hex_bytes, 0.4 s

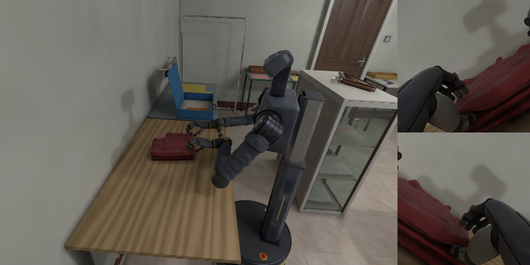R -27 763 1315, -69 71 -15, -70 -70 -13, 36, tips 15 21 124, 21 72 125, 4 73 125, -13 72 121, -28 75 109. L -12 765 1129, -70 72 4, 72 70 -1, 36, tips 15 -21 124, 21 -72 125, 4 -72 125, -13 -72 121, -28 -75 109. Base. Camera 1607, 2 50 87, 100 -4 0

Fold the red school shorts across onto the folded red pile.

81579B79C800800800A1180080080080080080080080080080080080080080080080D86E791800800800A08800800800800800800800800800800800800800800800800800800
